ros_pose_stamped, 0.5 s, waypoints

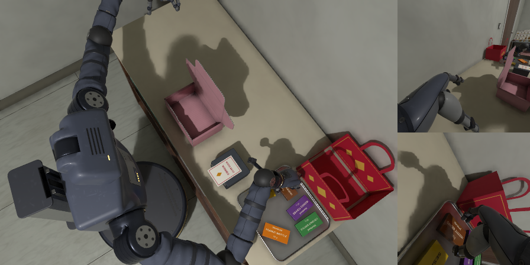R 637 -254 824, 9 -40 -91, 99 16 2, 63, tips 15 8 124, 24 86 126, 7 86 126, -10 40 66, -21 39 59. L 463 570 1029, -8 -59 -81, -91 37 -18, 96, tips 15 12 123, 23 -106 124, 6 -106 125, -10 -40 66, -21 -39 59. Base. Camera 235 -282 2054, 13 29 -95, 91 -41 0
right_pose: {position: {x: 0.6371, y: -0.2536, z: 0.8244}, orientation: {x: 0.634, y: 0.744, z: -0.126, w: 0.166}}
right_gripper: {position: 0.0635}
right_thumb: {thumb_x: 0.0150, thumb_y: 0.0075, thumb_z: 0.1242}
right_index: {index_x: 0.0237, index_y: 0.0858, index_z: 0.1257}
right_middle: {middle_x: 0.0068, middle_y: 0.0861, middle_z: 0.1256}
right_ring: {ring_x: -0.0100, ring_y: 0.0400, ring_z: 0.0661}
right_little: {little_x: -0.0212, little_y: 0.0393, little_z: 0.0594}
left_pose: {position: {x: 0.4633, y: 0.5698, z: 1.0294}, orientation: {x: 0.509, y: -0.802, z: 0.238, w: 0.200}}
left_gripper: {position: 0.0960}
left_thumb: {thumb_x: 0.0151, thumb_y: 0.0123, thumb_z: 0.1230}
left_index: {index_x: 0.0232, index_y: -0.1055, index_z: 0.1243}
left_middle: {middle_x: 0.0061, middle_y: -0.1062, middle_z: 0.1253}
left_ring: {ring_x: -0.0097, ring_y: -0.0403, ring_z: 0.0658}
left_little: {little_x: -0.0208, little_y: -0.0394, little_z: 0.0594}
base: {forward: 0.0000, left: 0.0000, turn_left: 0.000}

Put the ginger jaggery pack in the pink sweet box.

right_pose: {position: {x: 0.6371, y: -0.2514, z: 0.8085}, orientation: {x: 0.635, y: 0.744, z: -0.126, w: 0.166}}
right_gripper: {position: 0.0527}
right_thumb: {thumb_x: 0.0150, thumb_y: 0.0140, thumb_z: 0.1242}
right_index: {index_x: 0.0237, index_y: 0.0823, index_z: 0.1257}
right_middle: {middle_x: 0.0068, middle_y: 0.0807, middle_z: 0.1256}
right_ring: {ring_x: -0.0101, ring_y: 0.0400, ring_z: 0.0659}
right_little: {little_x: -0.0209, little_y: 0.0393, little_z: 0.0593}
left_thumb: {thumb_x: 0.0150, thumb_y: 0.0120, thumb_z: 0.1231}
left_index: {index_x: 0.0231, index_y: -0.1057, index_z: 0.1242}
left_middle: {middle_x: 0.0062, middle_y: -0.1062, middle_z: 0.1253}
left_ring: {ring_x: -0.0098, ring_y: -0.0404, ring_z: 0.0657}
left_little: {little_x: -0.0206, little_y: -0.0395, little_z: 0.0595}
base: {forward: 0.0001, left: 0.0000, turn_left: -0.001}
